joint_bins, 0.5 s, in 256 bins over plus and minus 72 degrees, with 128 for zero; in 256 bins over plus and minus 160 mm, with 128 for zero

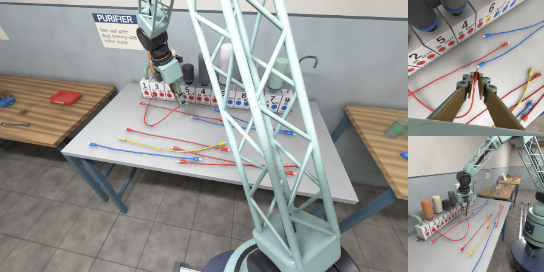R joints -4 35 100 -21 46 97, 811 -32 123, 3 -26 -97, -98 -20 2, 15. Torso joints 19. Base. Head -24 45. Camera 55 177 651, 65 -29 -70, -41 -91 0

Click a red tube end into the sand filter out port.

129 134 117 133 119 72 0 128 128 128 128 128 128
